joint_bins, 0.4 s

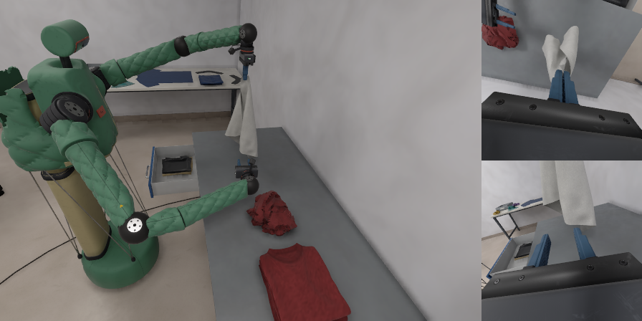R joints 41 48 -41 84 142 -64 97, 851 -273 1055, 10 99 -8, 99 -10 0, 43. L joints 108 16 -85 69 104 -105 57, 891 -22 1422, -1 0 -100, -2 100 0, 2. Torso joints 784. Base. Camera 569 -1282 1814, 21 79 -58, 98 -21 5

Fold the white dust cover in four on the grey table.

128 128 128 128 128 128 128 100 123 129 135 121 143 128 162 0 128 128 128 128
